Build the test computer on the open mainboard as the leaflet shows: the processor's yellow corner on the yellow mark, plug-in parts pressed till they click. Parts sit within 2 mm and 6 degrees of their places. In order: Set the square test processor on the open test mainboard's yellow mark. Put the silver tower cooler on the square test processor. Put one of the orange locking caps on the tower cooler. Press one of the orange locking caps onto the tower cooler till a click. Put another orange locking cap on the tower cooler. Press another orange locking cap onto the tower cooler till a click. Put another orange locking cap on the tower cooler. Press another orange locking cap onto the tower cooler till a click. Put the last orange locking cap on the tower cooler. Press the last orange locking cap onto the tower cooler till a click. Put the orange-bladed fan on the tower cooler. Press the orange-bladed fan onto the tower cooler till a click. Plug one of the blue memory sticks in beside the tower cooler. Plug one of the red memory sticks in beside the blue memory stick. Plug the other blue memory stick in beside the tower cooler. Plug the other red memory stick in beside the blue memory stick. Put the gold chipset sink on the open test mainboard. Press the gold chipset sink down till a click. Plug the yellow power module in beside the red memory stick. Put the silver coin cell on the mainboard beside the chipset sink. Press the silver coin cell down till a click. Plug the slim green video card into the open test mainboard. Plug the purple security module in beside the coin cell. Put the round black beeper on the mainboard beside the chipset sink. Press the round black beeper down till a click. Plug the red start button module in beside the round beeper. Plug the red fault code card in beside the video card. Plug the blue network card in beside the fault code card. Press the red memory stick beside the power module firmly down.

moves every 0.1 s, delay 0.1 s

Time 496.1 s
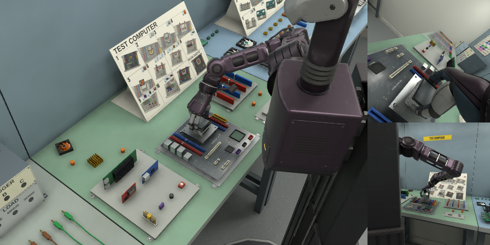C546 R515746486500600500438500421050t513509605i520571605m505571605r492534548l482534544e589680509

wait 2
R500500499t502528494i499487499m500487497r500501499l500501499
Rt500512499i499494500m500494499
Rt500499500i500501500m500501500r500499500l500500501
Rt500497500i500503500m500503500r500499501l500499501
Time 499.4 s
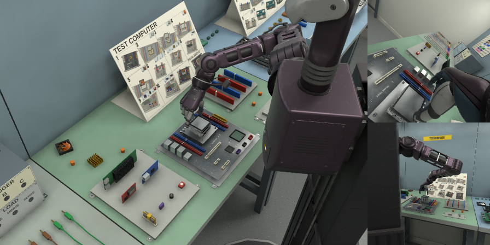C546 R507739484500600500438500421041t513501605i513574605m505537563r492534555l482533550e581678513

R442499484t500513500i500488500
R437498482i500495500
R435498481t500499500i500498500
R435499481t501507499i501488498m500500499r500500499l501500499
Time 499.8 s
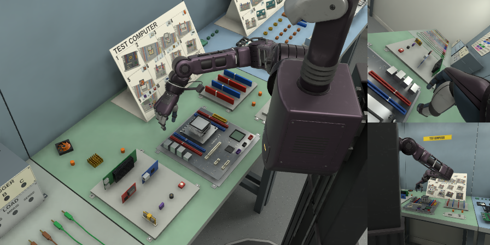C546 R484739478501600500438500421021t513515605i513562605m505537562r492534555l482533550e561691507

R436500482t500501500i500497500m501500500r499500500l501500500
R440505483t501514497i501488497m500500499r500500499l500500499
R448514485t499501500i499504501m500500501r500500501l500500501
R461522489
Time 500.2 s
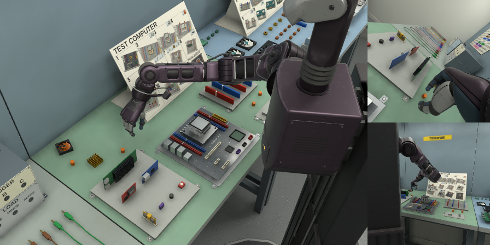C546 R458740471501600500439500421014t513520604i513556605m505537562r492534555l482533549e535697495

R480526495
R493523498
R500512500t500499500
hold
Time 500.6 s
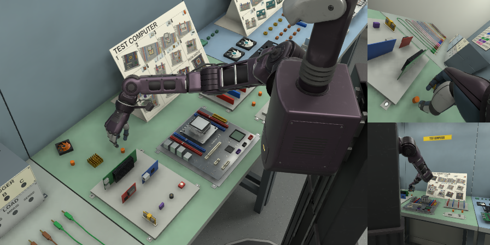C546 R447749468501600500439500421015t512520604i513559606m505537563r492534556l482533550e524698485

hold
hold
hold
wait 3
R502508499
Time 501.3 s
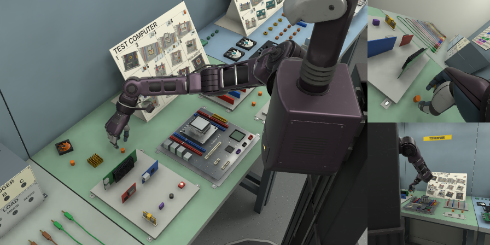C546 R447751468500600500438500421016t512519604i513559606m505537563r492534556l482533550e524699485

R502517499
R501519499
R501514498
R501507498
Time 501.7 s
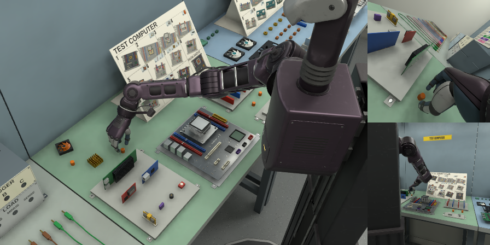C546 R447756468500600500438500421016t512519604i513559606m505537563r492534556l482533550e524700483

R501502499
hold
hold
Rt500505500i500494500
hold
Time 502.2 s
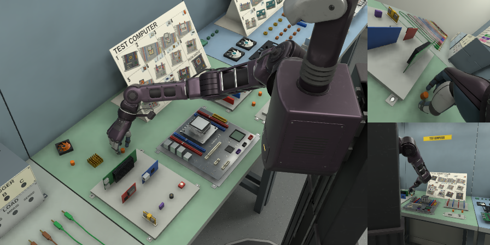C546 R447758468500600500438500421016t512519604i513559606m505537563r492534556l482533550e524700482

Ri500493499
Rt500504500i501493499
Rt500503500i501494500
Rt500503500
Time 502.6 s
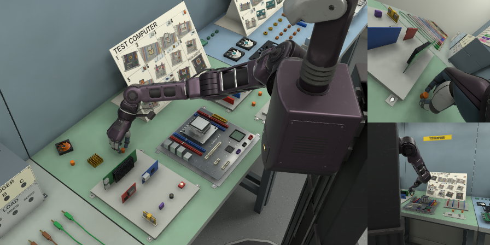C546 R447758468500600500438500421008t512524604i513553605m505537563r492534556l482533550e524700482

Rt501500500i499500500
Rt500505499i500496498m500500499r500500499l500500499
Rt501509497i501492496m500500497r500500497l500500498
Rt501512497i502489496l501500498
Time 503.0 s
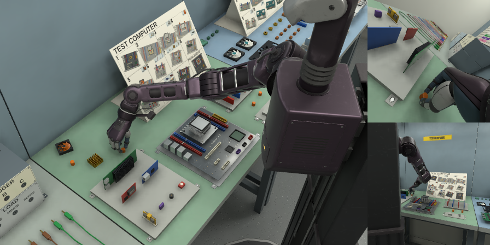C546 R447758468500600500438500421005t513525604i513549605m505537563r492534556l482533550e524700482

R502498499m500500497l501500498
R509491502t501511497m500500497r500500498l501500498
R520484505r500500498
R536483510500498500500m500500497r500500498l500500498
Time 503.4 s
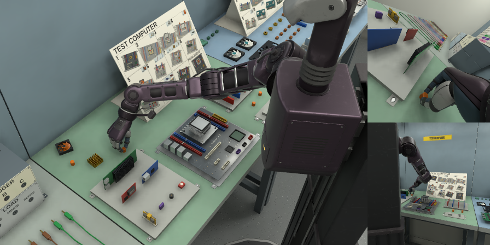C546 R448757468500600500438500421003t513527604i514548605m505537559r492534553l483533548e525701484

R549484514500497500500r500500498l500500498
R556485516500496500500
R559486517500495500500m500500498r500500498l500500498
R559486517500495500500
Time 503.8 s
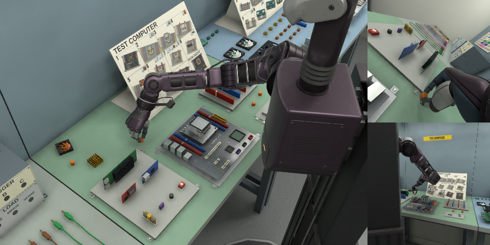C546 R466750474500600501441500419003t513527604i514548605m505537556r492534550l483533545e544700496

R559486517500496499500
R556487516499496499500m500500498r500501498l500501499
R550490514499497499500
R536499510500498499500
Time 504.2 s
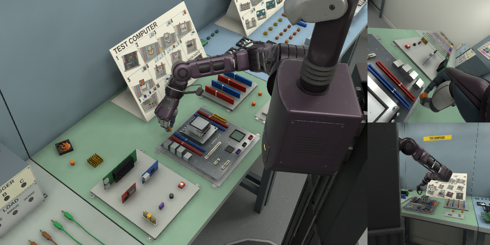C546 R490745481499600501446500416003t513527604i514548605m505537555r492534549l482533544e565690508

R521508506
R508509502500499500500m500501499r499501499l500501500
R502504500
hold
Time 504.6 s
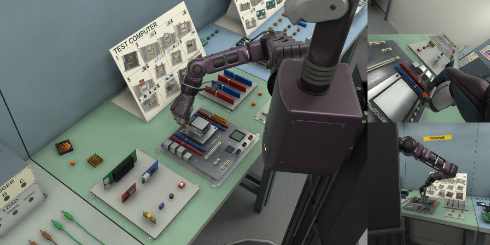C546 R501746484500600500448500415003t512527604i514548605m505537553r492535548l482534543e574684511

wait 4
R499500499
hold
hold
hold
R499501498
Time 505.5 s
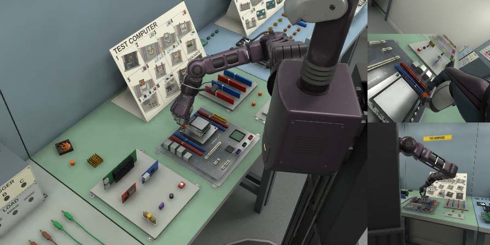C546 R501746484500600500448500415004t513527604i514548605m505538553r491536547l482535543e574684511

R498503498
R499504498
R499504499
R500504499
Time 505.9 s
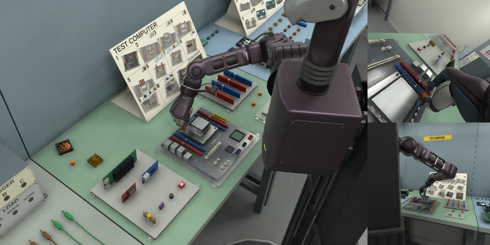C546 R500748484500600500448500415004t513527604i514548605m505538553r491536547l482535543e573685510

R500504499
R500503499
R500503499
hold
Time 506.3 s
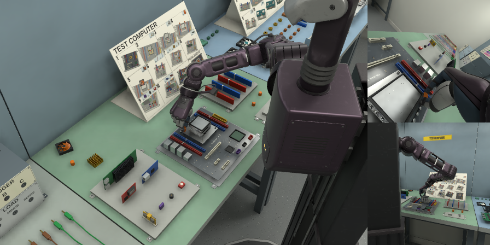C546 R500749484500600500448500414004t512527604i514548605m505538553r491536547l482535543e573686510

hold
hold
R500502499
R500503499
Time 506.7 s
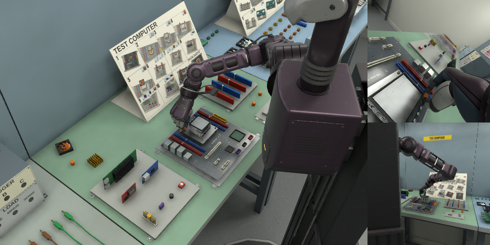C546 R500750484500600500448500415004t512527604i514548605m505538553r491536547l482535543e573687510

R499503499
hold
hold
Rt502508498i501493498
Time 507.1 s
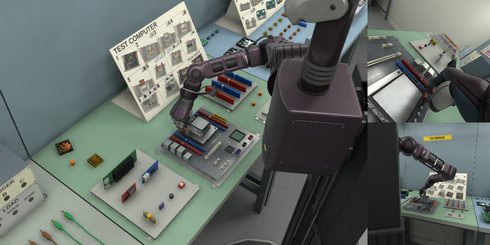C546 R500750484500600500448500415004t512527604i514548605m505538553r491536547l482535543e573687509

Rt500503499i500497499
Rt500499500i500501500
Rt500497500i500503500
Rt500495500i500505500
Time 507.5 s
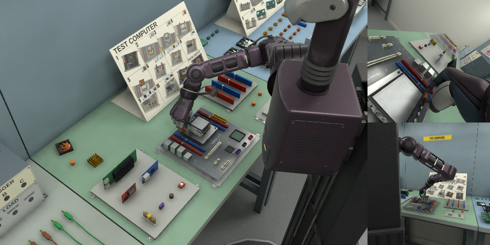C546 R500750484500600500448500415006t512525604i513549605m505538553r491536547l482535543e573687509

R500500499t500496500
Rt500499500i499504500m500500502r500500501l500500501
Ri499503500m500497504r500498503l500499503
R500499499m500500504r500499505l500499502
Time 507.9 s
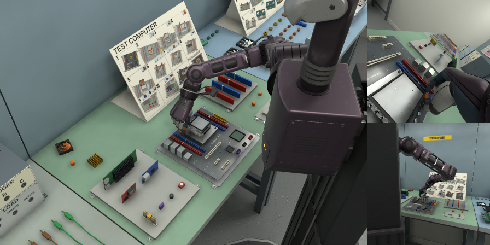C546 R500751484500600500448500415012t512522604i513554605m505538553r491535548l482535544e573687509

R500496499t501500500m500499506r500499503l501499504
R500492500t500499500i500501500m500500505l501499503
R501491500m500500504r500500502l501499503
R501492499m500500502
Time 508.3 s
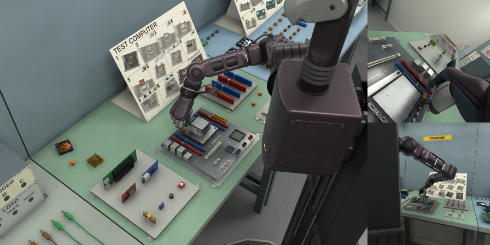C546 R500749484500600501448500415011t513522604i513557605m506536560r491534552l482533548e573686510

Rm500500502
Rr500500502l500500501
hold
Rr500500502l500500501
hold
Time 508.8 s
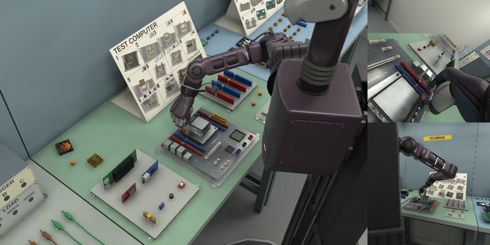C546 R501747484500600500448500415012t513522604i513557605m506536562r492534554l482533549e573685511

Rt500505500i500496500
hold
Ri500496500
Rt500504500i500495500
Rt500504500
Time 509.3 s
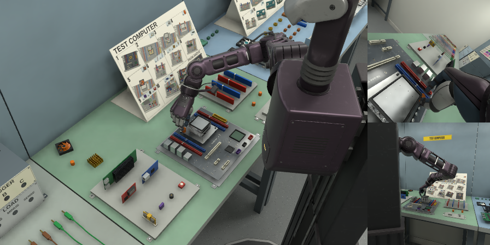C546 R501747484500600500448500415006t513526604i513553605m506536562r492534555l482533550e573685511

Ri501495500
Rt500504500i501495500
Rt500504500i501495500
Rt500504500i500495500
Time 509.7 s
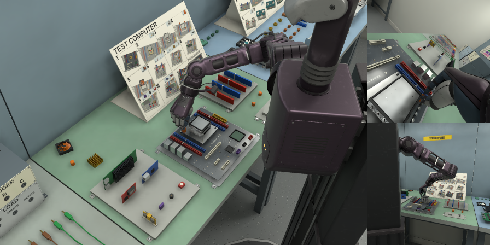C546 R501747484500600500448500415000t513530604i514548605m506536562r492534555l482533550e573685511

Rt500504500i500495500
R500501499t500504500
R500504499t500503499i501495498
R499506499t500506498i501494498m500500498r500500499l500501499
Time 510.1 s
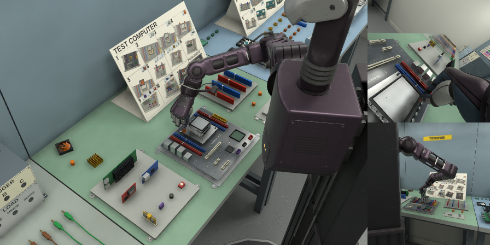C546 R501748484500600500448500415000t513533605i514543605m506536562r492534555l482533550e573685511

R499506499r500500498l501500498
R500508500t501510497i502492497m500500498
R500510500m500500498r500500498l500500498
R500512500i501492497r500500498
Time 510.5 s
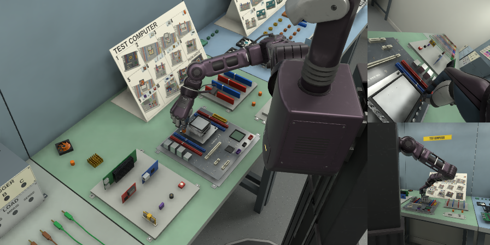C546 R500749484499600500448500415000t513533605i515541605m506536560r492534554l482533548e573686510

R500515500m500501498r500501498
R500516500
hold
Rl501501499
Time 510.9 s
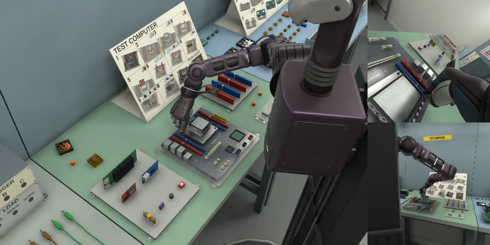C546 R500749484499600501448500415000t512533605i514541605m506537558r492535552l482533547e573687510

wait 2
R500509500t501508498i501495498
R500502500t501499499i500504500m500499502r500500501l500500501
R500498500t501489500i499514501m500499504r500500502
R499495500500502500500t500486500i498520501
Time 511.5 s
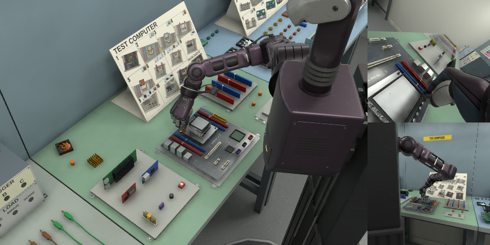C546 R500749484500600501448500414000t513533605i514541605m506537558r492535551l482534547e573686510

R490492502500507500500i498518499r500500502l500500501
R477491505500514500500i499510499l500500501
R465496509500524500500i500502500l500500501
R458502511500533500500r500500501l500500501
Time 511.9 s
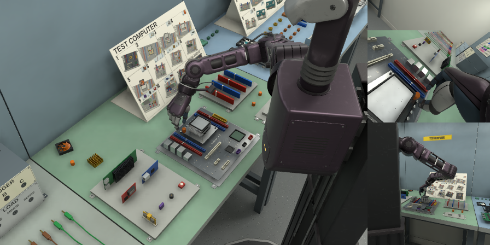C546 R498746485500600501443500418014t513521605i513559605m506536562r492535554l482534548e571686510

R455505512500536500500i500499500
R456505512500535501500r500499501
R462504510501528501500
R471503507501519501500l500499501
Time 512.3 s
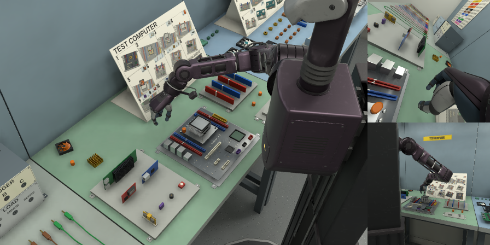C546 R478747491501600500410501457016t513519605i513560605m506536562r492535555l482534549e563694506

R484502504500510501500
R495501501500504500500
R500500500
Rl501500500
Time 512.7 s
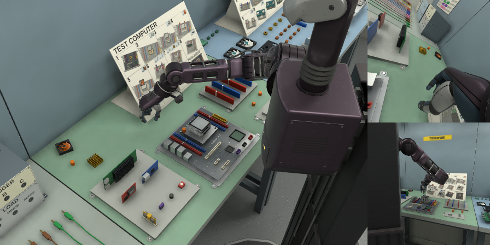C546 R470748493500600500404500474016t513519605i513560605m506536562r492534555l482533550e558697502

hold
B501500504
B503498516
B505496533
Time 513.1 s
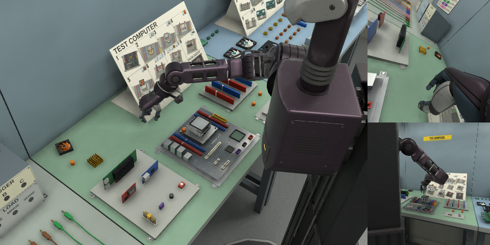C546 R470748493500600500404500474016t513519605i513560605m506536562r492534555l482533550e558697502

B507494549
B510494559
B511493564
B511493566
